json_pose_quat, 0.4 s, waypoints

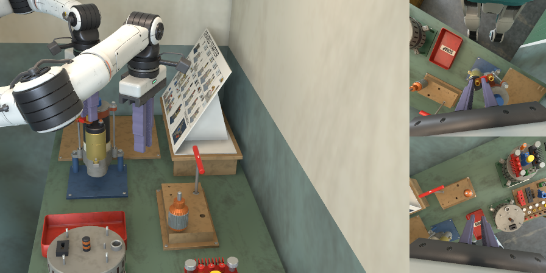R 411 -346 290, 0 0 -100, -82 -57 0, 19. L 404 -60 239, 0 0 -100, -22 98 0, 23. Base. Camera -68 -1226 846, 52 71 -47, 82 -56 7
{"right": {"position": [0.411, -0.346, 0.290], "rotation": [0.000, -0.886, 0.463, 0.000], "gripper": 0.019}, "left": {"position": [0.404, -0.060, 0.239], "rotation": [0.000, 0.111, -0.994, -0.002], "gripper": 0.023}, "base": [0.000, 0.000, 0.000]}

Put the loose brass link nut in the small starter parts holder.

{"left": {"position": [0.405, -0.061, 0.238], "rotation": [0.001, -0.144, -0.990, -0.002], "gripper": 0.000}}
